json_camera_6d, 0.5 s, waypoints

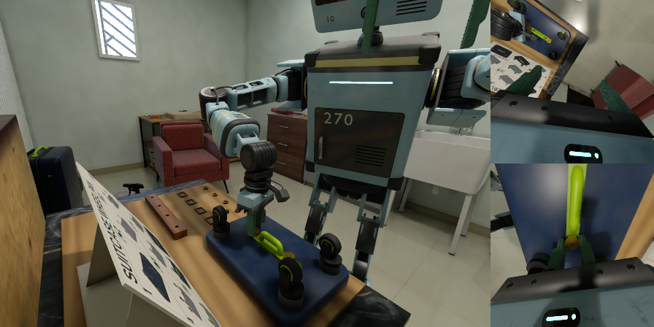R 27 180 627, -3 95 31, -58 24 -78, 25. L 244 -177 331, -3 95 31, 83 20 -52, 110. Base. Camera 439, 3 -95 -31
{"right": {"position": [0.027, 0.180, 0.627], "rotation": [0.816, 0.200, -0.543, -0.578, 0.237, -0.781], "gripper": 0.025}, "left": {"position": [0.244, -0.177, 0.331], "rotation": [0.560, -0.240, 0.793, 0.828, 0.197, -0.525], "gripper": 0.110}, "base": [0.000, 0.000, 0.000]}

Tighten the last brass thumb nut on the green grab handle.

{"right": {"position": [0.026, 0.180, 0.628], "rotation": [-0.098, 0.305, -0.947, -0.995, -0.056, 0.085], "gripper": 0.035}, "left": {"position": [0.244, -0.178, 0.331], "rotation": [0.560, -0.240, 0.793, 0.828, 0.197, -0.525], "gripper": 0.110}, "base": [0.000, 0.000, 0.000]}
